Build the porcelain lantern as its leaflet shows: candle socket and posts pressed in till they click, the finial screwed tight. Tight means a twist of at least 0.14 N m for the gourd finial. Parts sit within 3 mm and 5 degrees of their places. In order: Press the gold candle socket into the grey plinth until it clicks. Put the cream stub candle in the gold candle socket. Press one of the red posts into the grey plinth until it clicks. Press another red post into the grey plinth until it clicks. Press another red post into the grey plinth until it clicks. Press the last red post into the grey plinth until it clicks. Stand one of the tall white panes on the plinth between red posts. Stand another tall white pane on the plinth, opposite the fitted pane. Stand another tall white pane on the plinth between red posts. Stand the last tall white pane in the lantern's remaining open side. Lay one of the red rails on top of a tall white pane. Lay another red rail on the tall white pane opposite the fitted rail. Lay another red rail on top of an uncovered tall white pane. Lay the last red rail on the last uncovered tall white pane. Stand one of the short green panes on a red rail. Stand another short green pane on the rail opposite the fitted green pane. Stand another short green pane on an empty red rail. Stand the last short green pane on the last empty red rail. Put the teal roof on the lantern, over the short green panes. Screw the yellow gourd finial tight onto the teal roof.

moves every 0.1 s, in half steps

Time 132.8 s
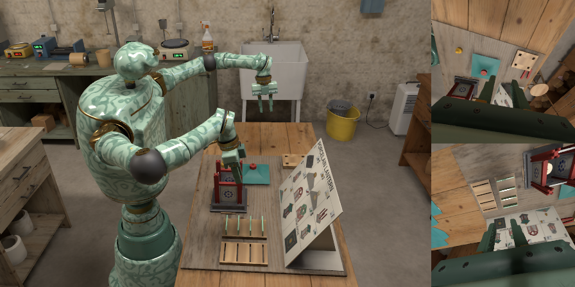C533 R512689483522598497508501600032e450636430 L548691608509598480600491499033e484648659

R530426409497500484500 L531492482495498495500
R530426409497500484500 L511496494497500496500
R529426407497500484500
R529426407495502485500 L500498500
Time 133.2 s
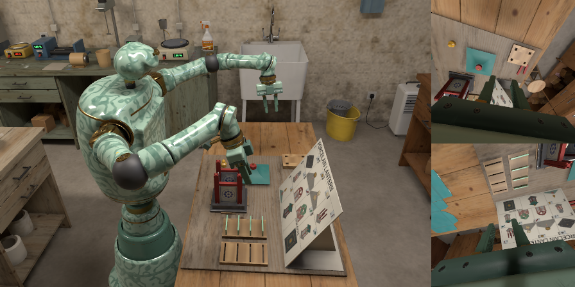C533 R519671460534594496508502600036e441636424 L553690605512596476599488500033e486648656

R530428409495502485504
R530428411497500484500
R524438422497500486500
R516454444498502490500
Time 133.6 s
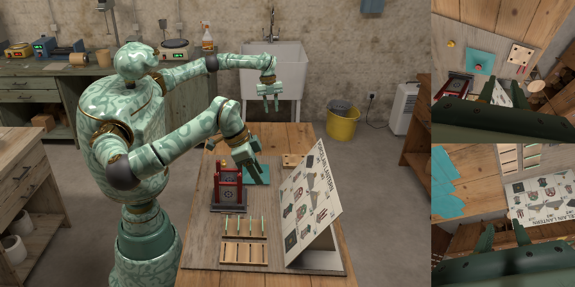C533 R525656441544590494508502600040e438635423 L554690605512596476599488500033e486648656

R510472468497502494500
R506488489497500496500
hold
R498500500
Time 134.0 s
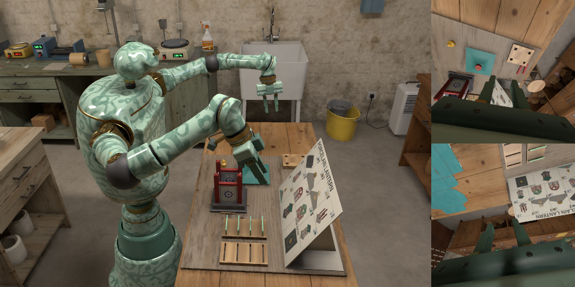C533 R527653437546588493508503600040e438635423 L554690605512596476599488500033e486648656

hold
R500502500 L498502500
R500510500e504512499 L498510500e502518502
R500520500e506528497 L500520500e506534501
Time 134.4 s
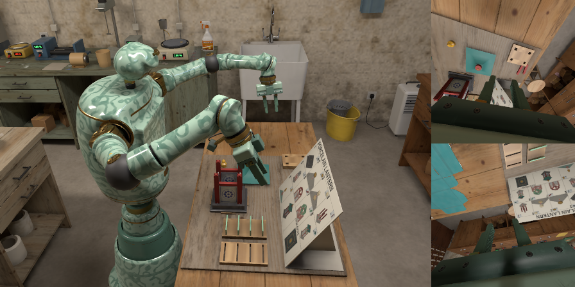C533 R527654437546588493509503600040e438636423 L553691605512596476599488500033e486649656

R502532500e509540496 L502532500e507546503
R502540500e509546494 L502540500e507550505
R500548502e507552493 L500548500e509552504
R500544500e507550493 L498546500e507550507
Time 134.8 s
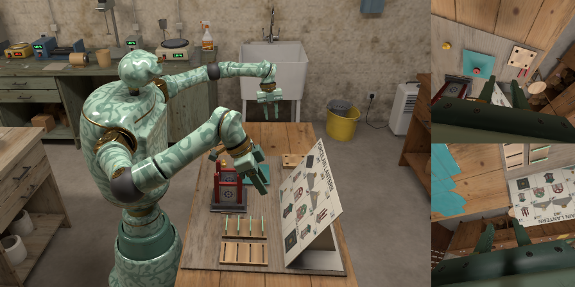C533 R527663437546588493509503600040e439646422 L554700604512596476599488500033e488660657

R500542500500500502500e507548495 L498542502e507550507
R500540500e507546495 L500540500500500502500e509548504
R500540500e507548495 L500540500e509548504
R500544500e507552493 L500542500e507552507
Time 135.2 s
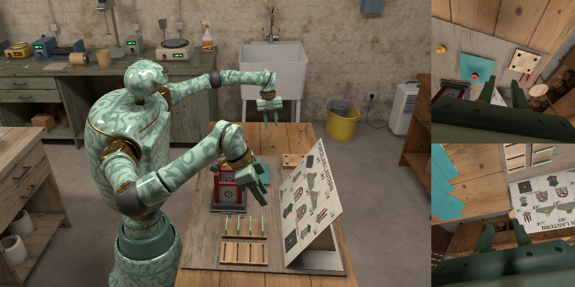C533 R528672437545589493508503600040e441656421 L554709605511597477599489500033e490671659

R498542500e507548493 L498542500e507550507
R498536500e505544493 L498538500e507544507
R498538500e507546493 L500538500e507544507
R500542500e507548493 L500542500e507548507
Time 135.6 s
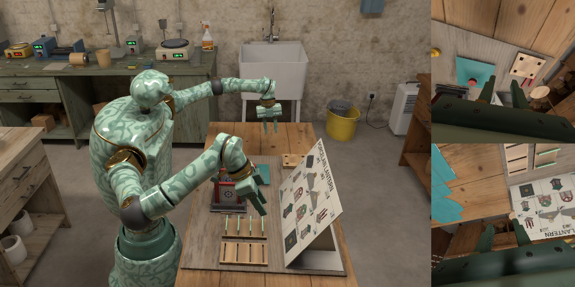C533 R528681437546589493508503600040e442667419 L554719605511597477599489500033e491681660

R500540500e507546493 L500540500e507546507
R500536500e507542495 L498536500e507542507
R498534500e507542495 L498534500e507540507
R498536500e507544493 L500536500e507544507
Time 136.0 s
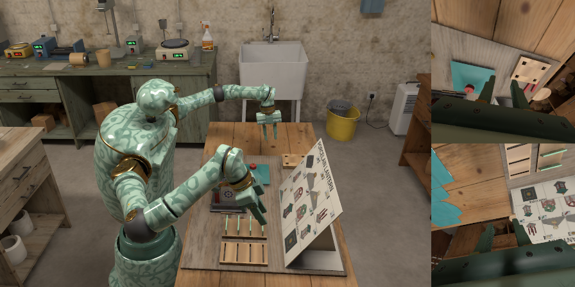C533 R528690437545589493509503600040e444677418 L554727605511597477599489500033e493691662

R500538500e507544493 L500538500e507546507
R500538500e505542493 L498538500e507542507
R498536500e505542493 L498534500e507540507
R496536501e507544493 L498534500e507542507
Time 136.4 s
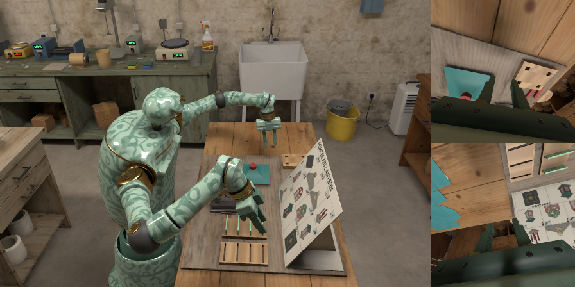C533 R528699437545589493508503600040e445686416 L554736605511597477599489500033e494701663

R498534500e507544495 L498534500e507542507
R498534500e507542495 L498534500e507542507
R498532500e507542495 L498532500e507542507
R496528501e507540495 L498528500500500498500e507540507
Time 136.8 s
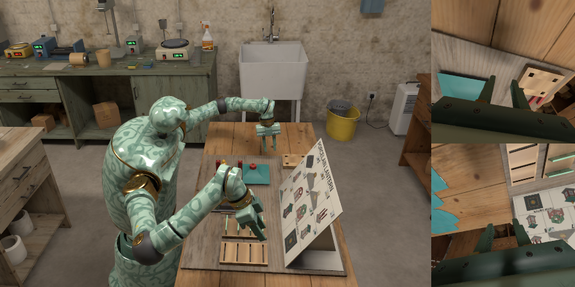C533 R528705437546589493508503600040e446696415 L554742605511597477599489500033e496710665

R496518501500500498500e507536497 L498520500e507534507
R496506501e506522497 L498508500e503520506
R496500501 Le500506502
hold
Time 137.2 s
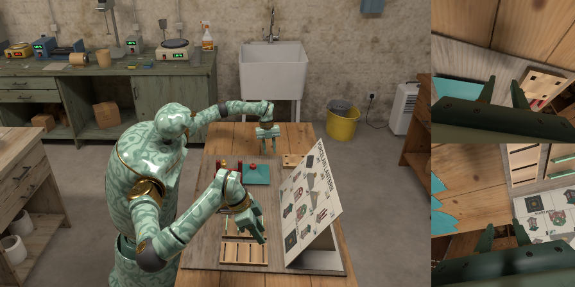C533 R527708437546588493509503600040e447701414 L554746605512596476599488500033e497714666

L498500500
hold
hold
L516498487498498498500
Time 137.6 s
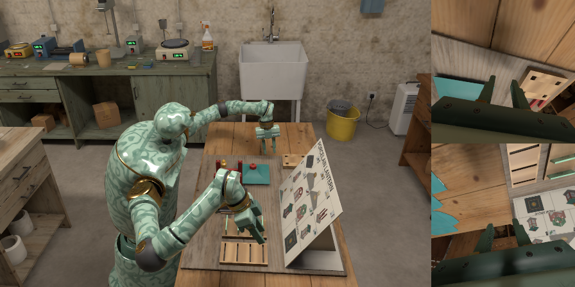C533 R527709437546588493508503600040e447701414 L553746605512596476599488500033e497714666

L538498473495498497500
L563498456491498494500
L581494444486496492500
L592492436486496492500
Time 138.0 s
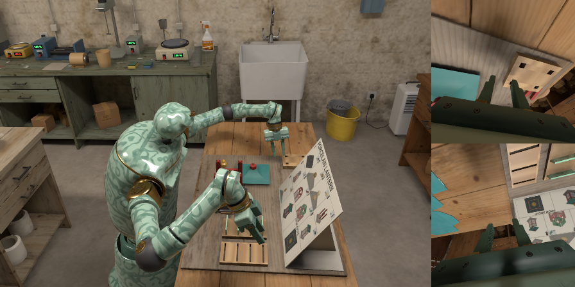C533 R527709437546588493509503600040e447701414 L566745596515594470599485503033e505716657

L595492433486496490500
L598494435486496488500
L596494435484494489500
L592496436486494488500
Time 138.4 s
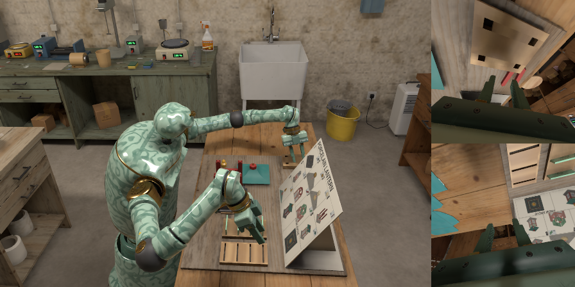C533 R527709437546588493509503600040e447701414 L587744582521590461598480508033e516717638

L587498441488496488500
L558514461492496491500
L527526483
L509520496
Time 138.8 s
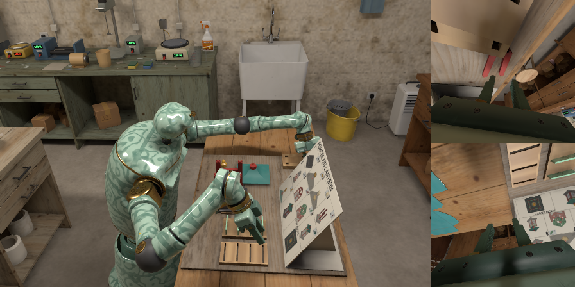C533 R527709437546588493509503600040e447701414 L600746573526586456596476511033e520717624

L502506500498500498500
hold
hold
hold
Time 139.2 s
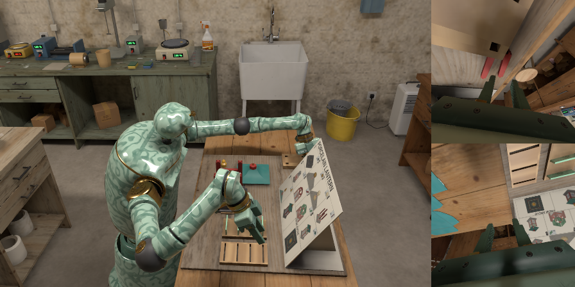C533 R527709437546588493508503600040e447701414 L600747573527585455596476512033e520718624

L498514502502504500489
L499526504502508500500
L500528502500506500500
L500524500
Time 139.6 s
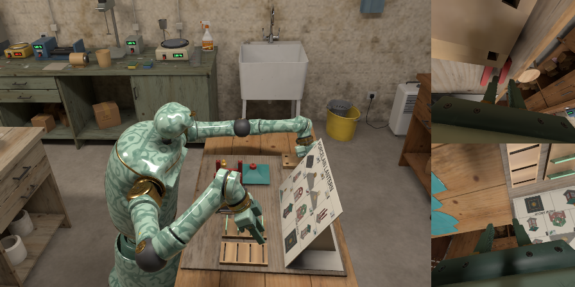C533 R527709437546588493508503600040e447701414 L601753573525586455597476508022e520720623

L498514500
L498504500
hold
hold
L498498500500500500478
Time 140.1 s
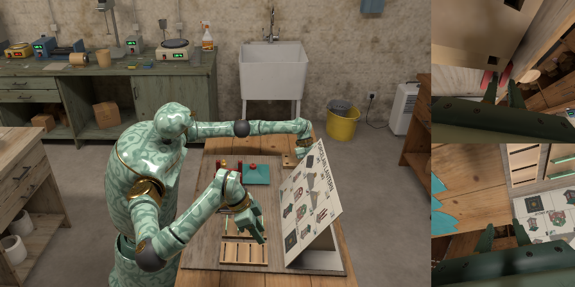C533 R527709437546588493508503600040e447701414 L600754573525586455597476508022e520721623

hold
hold
L500500500
hold
hold
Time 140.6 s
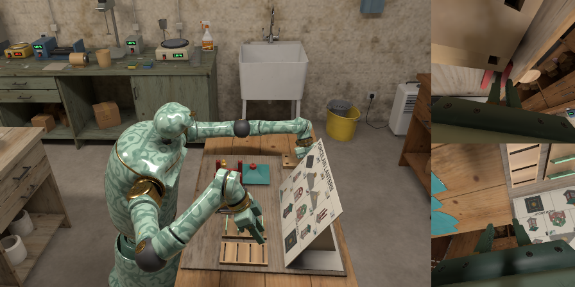C533 R527709437546588493508503600040e447701414 L600754573525586455597476508012e520721623

L500478500
L500452500
L496420499
L489400496
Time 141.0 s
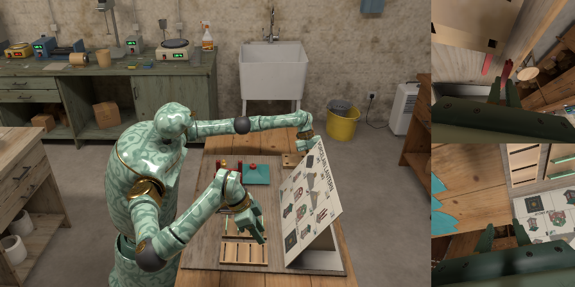C533 R527709437546588493509503600040e447701414 L600741573525586455597476508012e521716622

L468398484500502500500
L443412470500504502500e494462523
L421432460499504506500
L406452453498506511500
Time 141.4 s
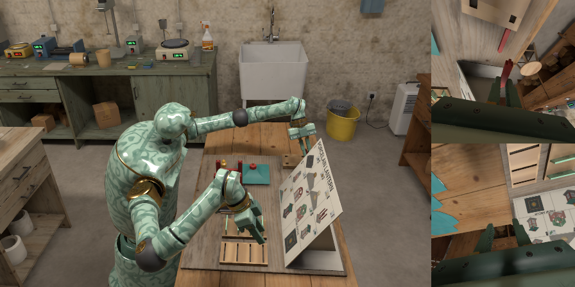C533 R527709437546588493508503600040e448701414 L589725567523586455597477506012e520707626

L399464448500508510500
L396470446500508508500
L396474446500506508500
L396474446500506510500
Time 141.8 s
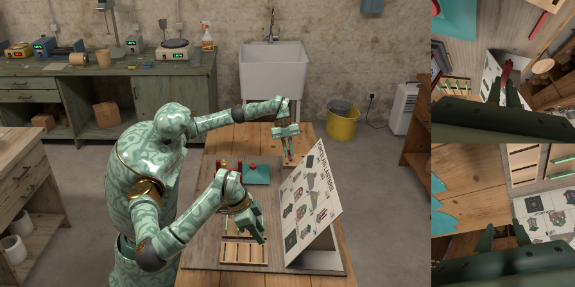C533 R527709437546588493508503600040e448701414 L565718554516587454599483502012e518705631

L396472446500506510500
L394474445498506511500
L396474446498508509500
L396472446500508508500
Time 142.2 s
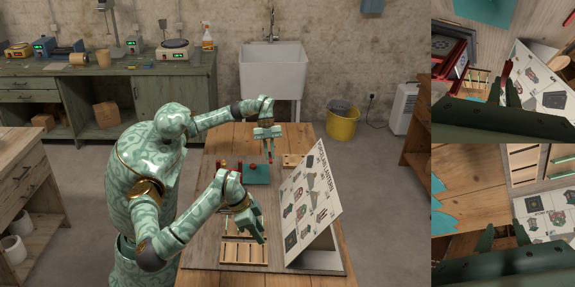C533 R527709437546588493508503600040e448701414 L543712543509587452599489497012e517699630

L394472445500506508500
L394472445500506508500
L396472446500506508500
L407478450500506508500
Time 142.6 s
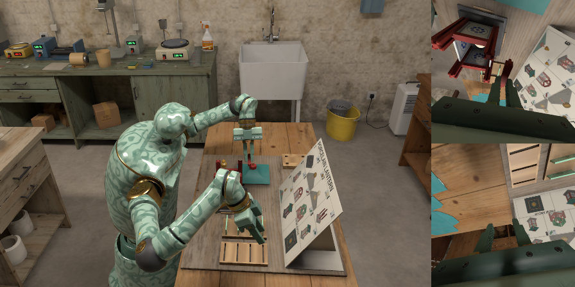C533 R527709437546588493509503600040e448701414 L521706531502588453600494494012e517690624

L433496466499504506500
L462512481499502504500
L484512493
L496506499
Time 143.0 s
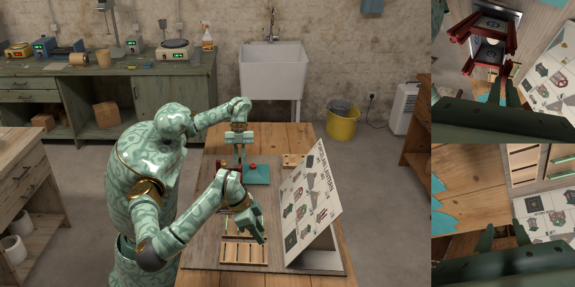C533 R527709437546588493508503600040e448701414 L514707527499588452600497492012e517689620

L498500500
hold
hold
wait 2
L498508500503500504500
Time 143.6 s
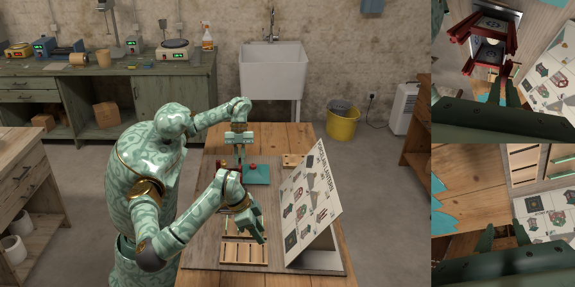C533 R527709437546588493508503600040e448701414 L513708527499588452600497492012e517689620

L498516500505502505500
L498518500
L498516500
hold
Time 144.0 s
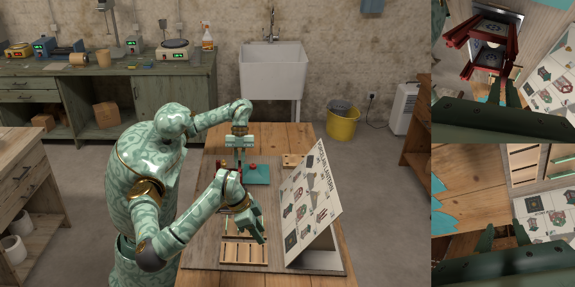C533 R527709437546588493508503600040e448701414 L513712527497589454600499491012e518691619

L498502500
hold
hold
L498518500
L498538500
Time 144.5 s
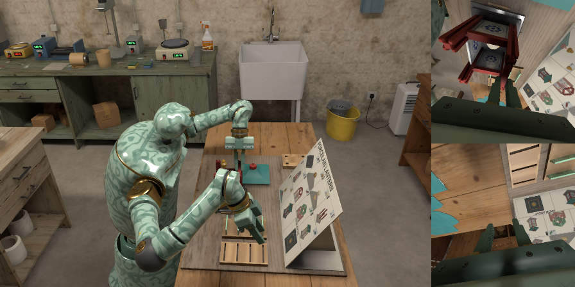C533 R527709437546588493508503600040e448701414 L513715527497589454600499491012e518692620

L500546502
L498544500
L498534500
L498520500
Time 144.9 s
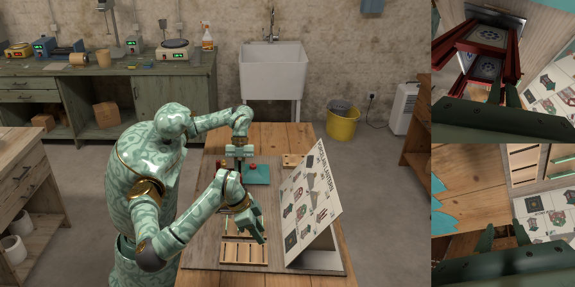C533 R527709437546588493508503600040e448701414 L513723527497589454600499491012e519698621

L498508500
hold
hold
L500500500500500500517
hold
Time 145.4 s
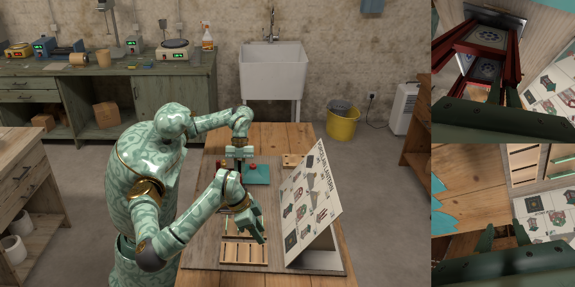C533 R527709437546588493508503600040e448701414 L513724527497589454600499491026e520699621

hold
hold
L498488502
L499468504
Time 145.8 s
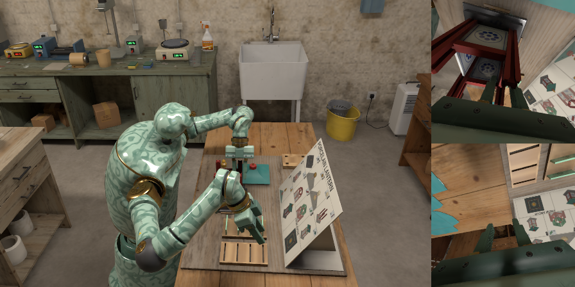C533 R527709437546588493508503600040e448701414 L513723527497589454600499491029e519698621

L501440504
L503414504
L523422516504500499500
L556460536509500496500
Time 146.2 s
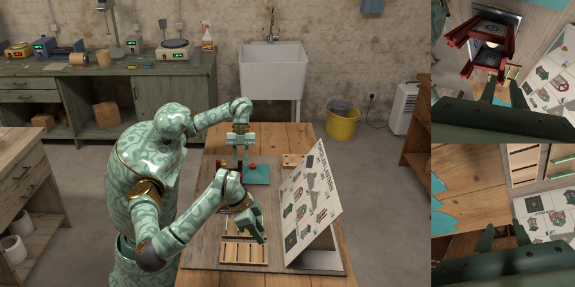C533 R527709437546588493509503600040e448701414 L516708529497589455600499491029e517688620

L583500552513500495500
L590530554515500495500
L588546555517500493503
L586552555517502493500
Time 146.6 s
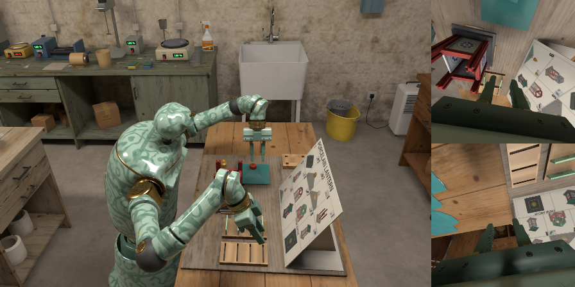C533 R527709437546588493508503600040e448701414 L534712540500594465599496491032e517690624

L588552555515500493500
L590552554515500493500
L590550554517500493500
L588550555517500493500
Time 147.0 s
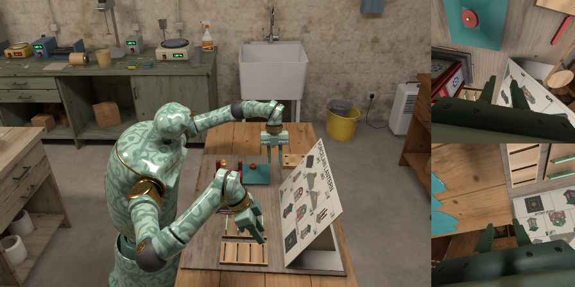C533 R527709437546588493508503600040e447701414 L554723552504597475599493489032e518696624

L588552555517500493500
L590552554517500491500
L588550555515500491500
L587550553515502491500
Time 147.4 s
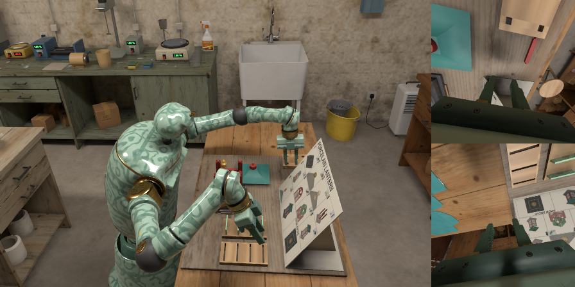C533 R527709437546588493509503600040e448701414 L573734564508599486599490488032e520702621

L585550553517502493500
L583552550517500493500
L562550537513500492500
L533546522
